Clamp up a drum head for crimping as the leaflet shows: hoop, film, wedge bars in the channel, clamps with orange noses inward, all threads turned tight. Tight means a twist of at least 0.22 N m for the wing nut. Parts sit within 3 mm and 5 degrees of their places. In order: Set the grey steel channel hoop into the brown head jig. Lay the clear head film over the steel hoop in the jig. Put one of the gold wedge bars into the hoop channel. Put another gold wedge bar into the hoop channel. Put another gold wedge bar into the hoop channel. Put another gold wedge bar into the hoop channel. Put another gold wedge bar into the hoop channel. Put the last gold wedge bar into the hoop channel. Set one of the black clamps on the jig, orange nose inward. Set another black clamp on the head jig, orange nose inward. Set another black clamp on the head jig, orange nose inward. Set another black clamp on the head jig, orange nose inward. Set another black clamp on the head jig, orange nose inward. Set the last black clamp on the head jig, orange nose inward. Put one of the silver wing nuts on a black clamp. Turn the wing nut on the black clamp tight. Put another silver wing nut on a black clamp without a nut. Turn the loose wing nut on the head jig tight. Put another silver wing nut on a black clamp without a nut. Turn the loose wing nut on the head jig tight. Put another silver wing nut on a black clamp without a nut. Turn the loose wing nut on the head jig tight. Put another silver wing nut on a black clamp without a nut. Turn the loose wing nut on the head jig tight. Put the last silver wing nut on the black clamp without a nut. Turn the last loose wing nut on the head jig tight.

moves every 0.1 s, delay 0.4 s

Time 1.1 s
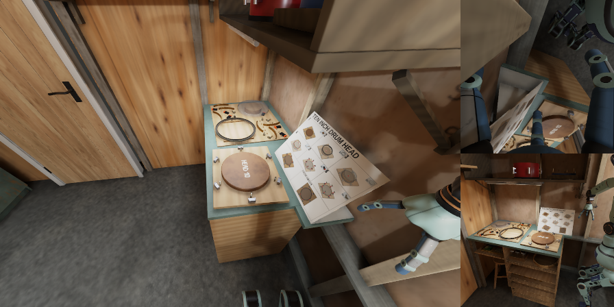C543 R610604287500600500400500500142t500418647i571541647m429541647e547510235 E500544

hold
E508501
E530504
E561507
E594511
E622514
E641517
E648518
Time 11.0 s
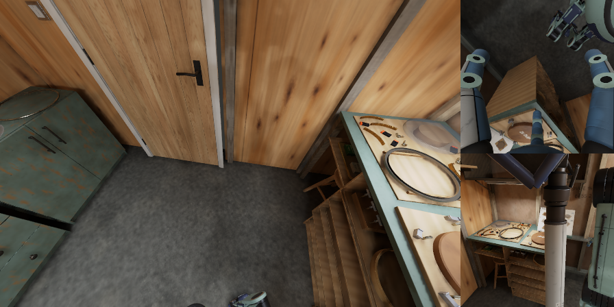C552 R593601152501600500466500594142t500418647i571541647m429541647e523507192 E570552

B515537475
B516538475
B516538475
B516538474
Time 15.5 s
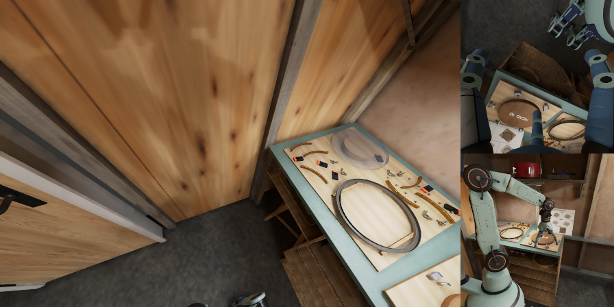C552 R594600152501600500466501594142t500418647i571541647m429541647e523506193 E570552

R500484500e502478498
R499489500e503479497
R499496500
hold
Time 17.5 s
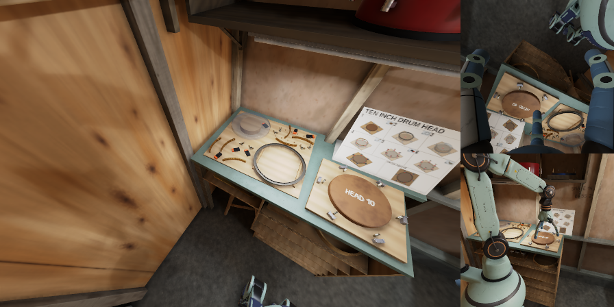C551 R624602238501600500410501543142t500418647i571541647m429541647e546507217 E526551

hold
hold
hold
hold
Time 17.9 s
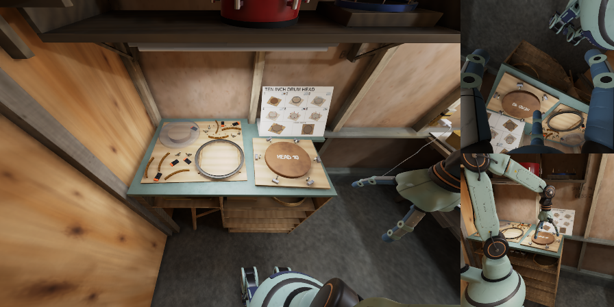C550 R608602293501600501400501496142t500418647i571541647m429541647e548507238 E498550

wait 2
B501501500
B505506500
B510513500
B514520500
B518525500
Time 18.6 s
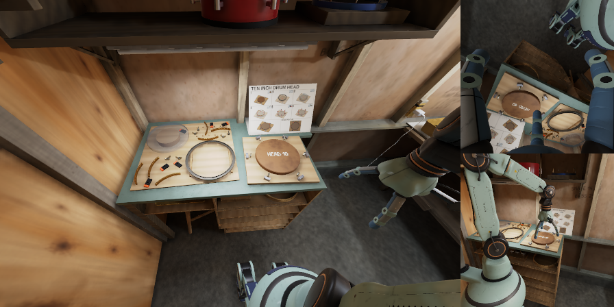C550 R604602298501600501400501491142t500418647i571541647m429541647e547507240 E495550

B521529500
B524532501
B525534501
B524534500
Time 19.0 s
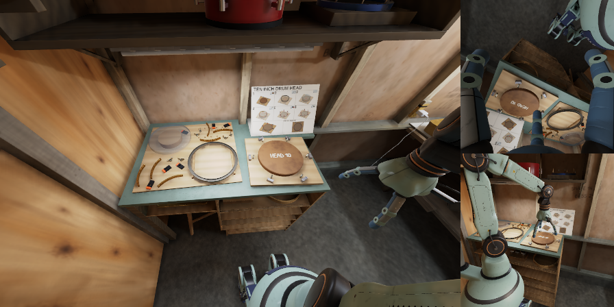C550 R604602298500600501400500491142t500418647i571541647m429541647e547507240 E495550

B523532500
B521528500
B518524500
B514519500
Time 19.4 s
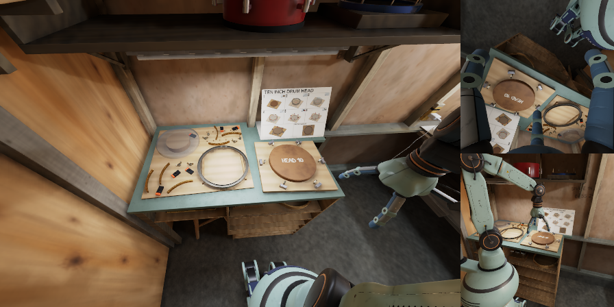C550 R604602298501600501400501491142t500418647i571541647m429541647e547507240 E495550

B510514500
B505507500
hold
hold
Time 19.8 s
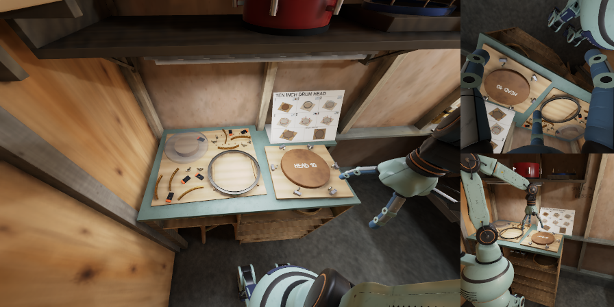C550 R604602298501600501400501491142t500418647i571541647m429541647e546507240 E495550

R495505507500497500500t500507500i494497500m506497500 B500500500
R485510516500494500500t500512500i490494500m510494500
R475517525500490500500t500511500i490494500m510494500
R468522531500486500500t500509499i491495499m509495499
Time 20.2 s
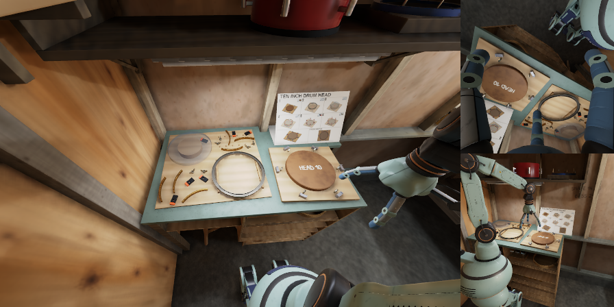C550 R604602298501600501400501491142t500418647i571541647m429541647e548507240 E495550

R463525533500484500500t500506500i491495500m509495500
R458526532500484501500t500505500i490495500m510495500
R454525529501484501500t500506500i490494500m510494500
R453524526501484501500t500507500i490494500m510494500
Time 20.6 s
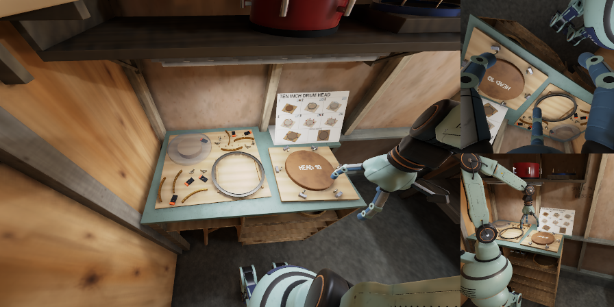C550 R598607304501600500402501482126t500429647i562535647m438535647e550507242 E495550

R452524524501484501500t500508500i490494500m510494500
R450525522501484501500t500508500i490494500m510494500
R449526519500485501500t500508500i490494500m510494500
R448526516500485501500t500508500i490494500m510494500
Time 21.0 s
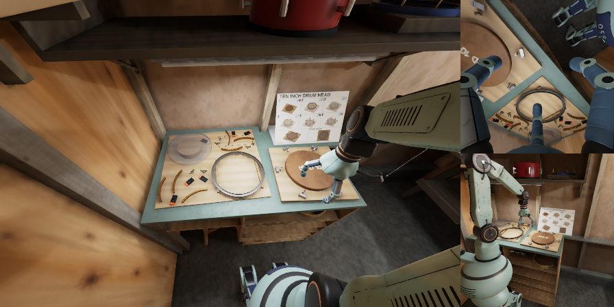C550 R577619320501600500410501456101t500437647i549529647m451529647e556508252 E495550

R448526513501485501500t500508500i489494500m511494500
R447527509501486501500t500511500i489494500m511494500
R448527506500487501500t500512500i495497500m505497500
R448528504500487502500t500512500i495497500m505497500
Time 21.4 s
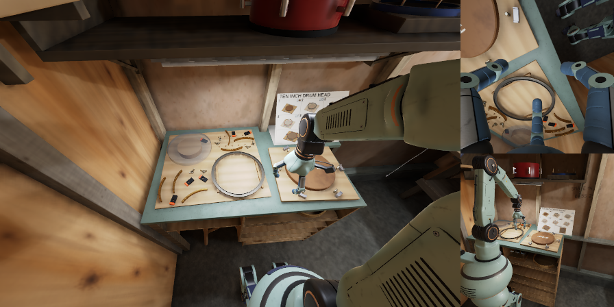C550 R555630329501600499423501436077t500447647i538522647m462522647e555511265 E495550

R447529502500487502500t500512500
R448530500500488501500t500504499i493496498m507496498
R451530499501490501500t500513496i481489492m519489492
R456528497501491501500t500505499i495497498m505497498
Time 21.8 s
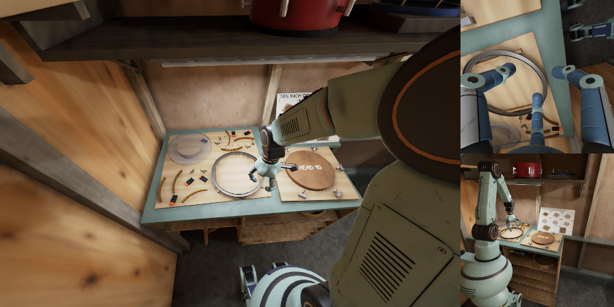C550 R535641332501600500436501423055t500458647i528516647m472516647e550515275 E495550

R466522497500493501500t500513497i489493495m511493495
R477516498500495501500t500497502i511506504m489506504
R489508499
hold
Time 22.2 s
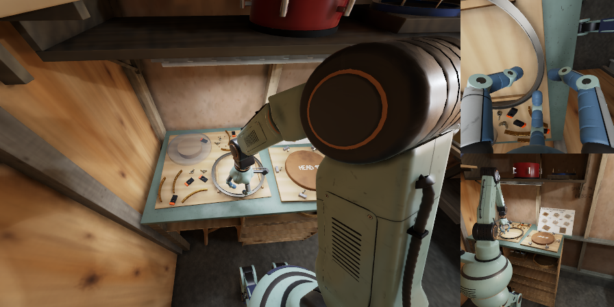C550 R512654332501600500451500413036t500469646i520512645m480512645e538522286 E495550

hold
hold
R498507501
R495514502
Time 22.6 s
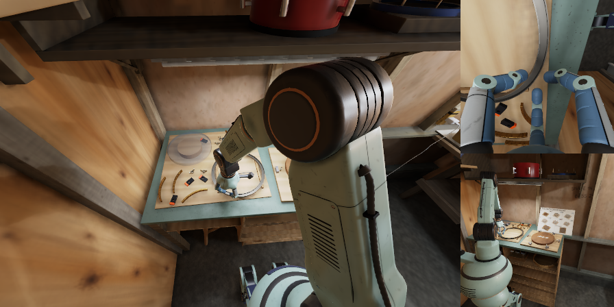C550 R502661331500600500458500409033t500474646i520511645m480511645e531527290 E495550

R494518502
R496518502
R498515501
R499512500
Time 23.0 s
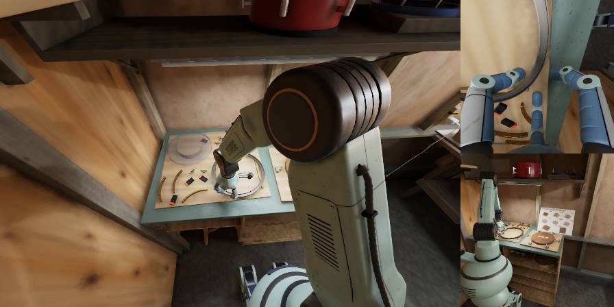C550 R501662332500600500458500409042t500471646i525514646m475514646e530528291 E495550

R500507500
hold
hold
Rt500504500i496498500m504498500
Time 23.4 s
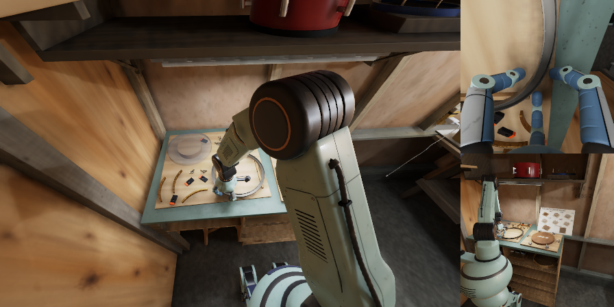C550 R499670332500600500458500409042t500471646i525514646m475514646e526534296 E495550

hold
Rt500504500i496498500
Rt500504500i496498500m504498500
Rt500504500i496498500m504498500
Rt500504500i496498500m504498500
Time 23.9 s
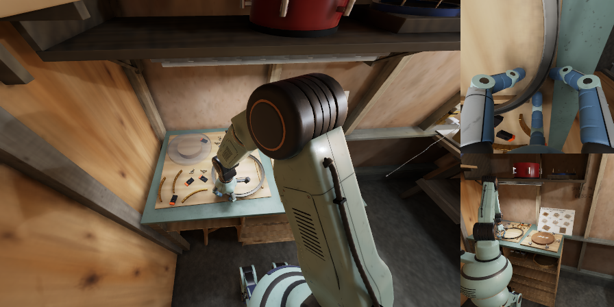C550 R499671332500600500458500409041t500472646i525514646m475514646e526534296 E495550

Rt500504500i496498500m504498500
Rt500504500i496498500m504498500
Rt500504500i496498500m504498500
Rt500504500i496497500m504498500
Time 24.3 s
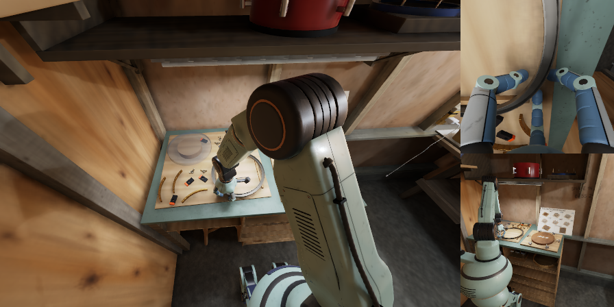C550 R499671332500600500458500409030t500477646i520511646m480512646e526534296 E495550

Rt500504500i496497500m504497500
Rt500500501i498499500m504497500
Rt500505498i493496497m506496497
Rt500518490i478487485m521487486
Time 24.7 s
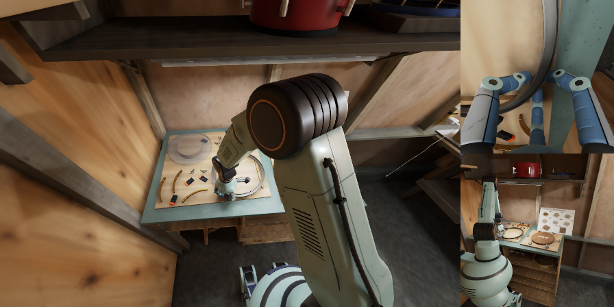C550 R499671332500600500458500409020t500482646i515509647m484509646e526534296 E495550

Rt500529481i467480471m532481472
Rt500528480i469482470m530482470
Rt500523484i472485474m528485474
hold
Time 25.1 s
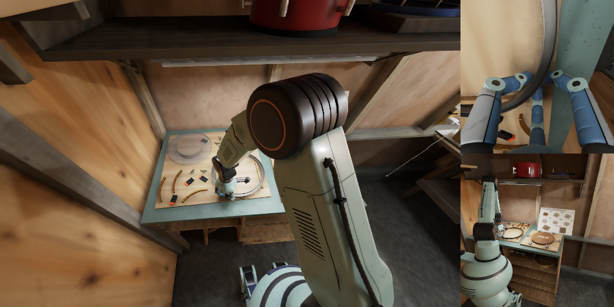C550 R499671332500600500458500409013t500484647i512507646m489507646e526534296 E495550

Rt500491504i504503505m497503505
hold
Ri503502505
Rt500496502i499500502m502500502
Ri497498501m503498501
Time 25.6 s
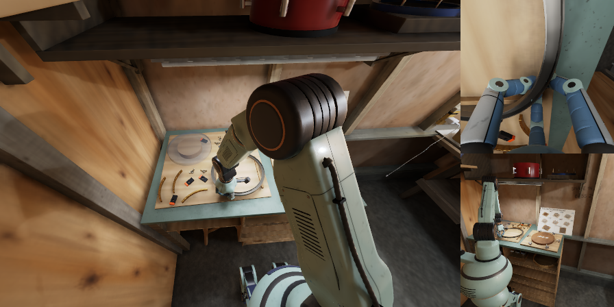C550 R499671332500600500458500409000t500493642i505502641m495502642e526534296 E495550

Ri496498500m504498500
Rt500508497i490494494m510494494
R500500500t500521488i476487480m524486480
R500495501t500530480i466481465m534481465
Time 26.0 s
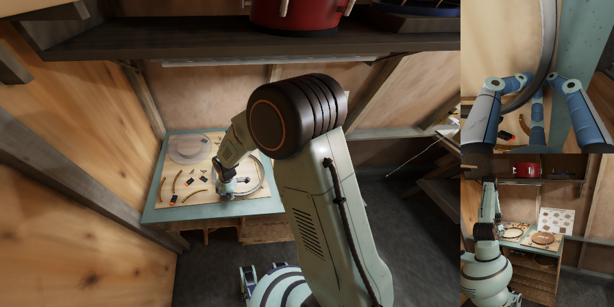C550 R499671332500600500458500409007t500484646i508504647m492505647e526534296 E495550

R501487502t500527481i465483464m534482464
R502478504m534483465
R503471506
R503465507501500500500
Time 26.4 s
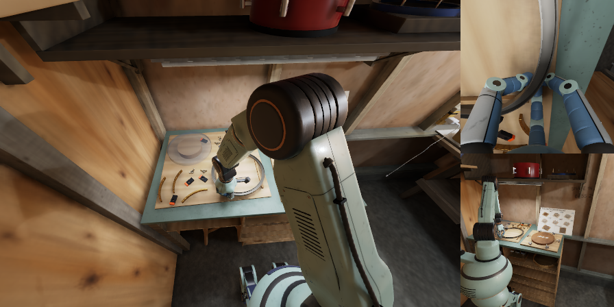C550 R499671332500600500458500409000t500490644i505500645m495500645e527534295 E495550

R503461509502500499500
R505460510504500498500
R506461512505500497500
R506461514508500495500
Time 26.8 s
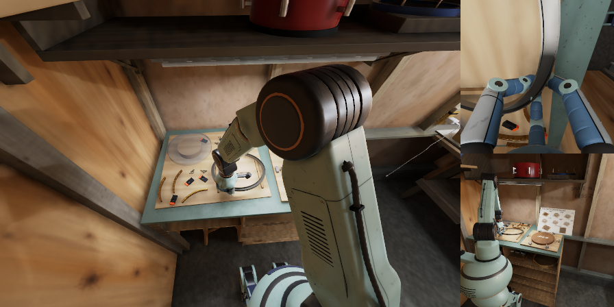C550 R500662334500600500458500409000t500491643i505500644m495501644e530529292 E495550

R507463516512500494500
R509465519514500493500
R510466521515500493500
R510469524515500493500
